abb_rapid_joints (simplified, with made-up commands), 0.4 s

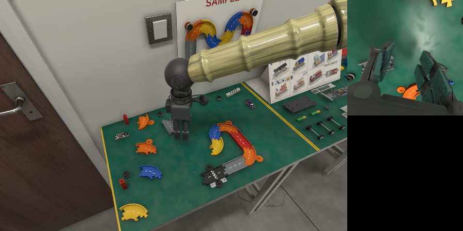R joints 125 19 58 104 -59 -67 -3, 680 45 63, -1 -1 -100, -95 32 1, 51. Torso joints 449. Base. Camera 260 127 583, 69 -9 -72, -18 -98 -5
MoveAbsJ [125.3,18.6,57.6,103.7,-58.8,-66.8,-3.0], v10, fine, tool0;
g_MoveTo 51.3;
Set_torso [448.7];
Set_base [0.0,0.0,0.0];

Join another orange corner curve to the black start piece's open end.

MoveAbsJ [126.8,11.2,53.8,96.8,-53.0,-63.9,26.7], v150, fine, tool0;
